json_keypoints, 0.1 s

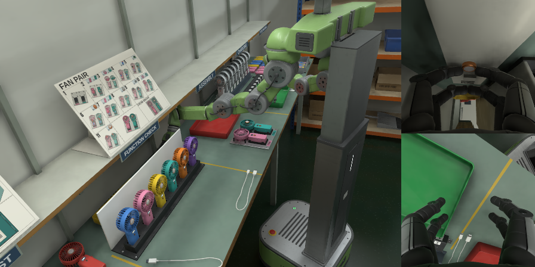R 470 -322 80, 0 1 -100, -75 67 0, 84, tips 18 -50 147, 18 50 147, -18 50 147, -18 -50 147. L 565 482 20, -20 58 -79, -95 -32 0, 18, tips 18 18 130, 18 -16 130, -18 -7 127, -18 7 128. Base. Camera -503 1180 913, 64 -57 -51, -71 -70 -10
{"right": {"points": [469.7, -322.4, 200.0, 509.0, -356.3, 79.9, 431.3, -286.8, 80.1], "thumb": [18.3, -50.1, 146.6], "index": [18.4, 50.1, 146.7], "middle": [-18.4, 50.0, 147.0], "ring": [-18.4, -49.9, 146.8]}, "left": {"points": [588.4, 411.8, 114.3, 546.8, 475.4, 19.5, 582.9, 487.8, 19.7], "thumb": [18.1, 18.1, 130.5], "index": [18.4, -16.1, 130.1], "middle": [-18.4, -6.8, 127.4], "ring": [-18.4, 6.6, 127.5]}, "base": [0.0, 0.0, 0.000]}

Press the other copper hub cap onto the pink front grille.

{"right": {"points": [469.7, -322.3, 200.0, 509.0, -356.1, 79.9, 431.4, -286.7, 80.1], "thumb": [18.8, -49.9, 146.7], "index": [18.4, 49.7, 146.8], "middle": [-18.4, 50.6, 147.0], "ring": [-18.4, -49.6, 146.7]}, "left": {"points": [588.2, 411.8, 113.3, 553.5, 477.8, 18.6, 575.7, 485.4, 18.7], "thumb": [18.1, 11.1, 127.5], "index": [18.4, -7.7, 126.7], "middle": [-18.4, -4.3, 126.3], "ring": [-18.4, 4.1, 126.4]}, "base": [0.0, -0.2, 0.000]}
